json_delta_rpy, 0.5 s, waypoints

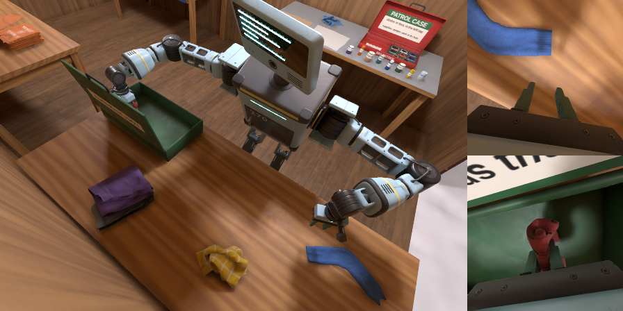R 386 -658 60, 1 11 -99, 1 -99 -11, 15. L 369 407 119, 0 0 -100, 37 -93 0, 41. Base. Camera 846 219 941, -53 -26 -81, -57 81 11

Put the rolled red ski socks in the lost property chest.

{"right": {"position": {"x": 0.1, "y": 10.5, "z": -8.1}, "rotation": {"roll": 0.1, "pitch": 0.0, "yaw": -0.2}, "grip": 0.08}, "left": {"position": {"x": 0.0, "y": -0.2, "z": 0.0}}}
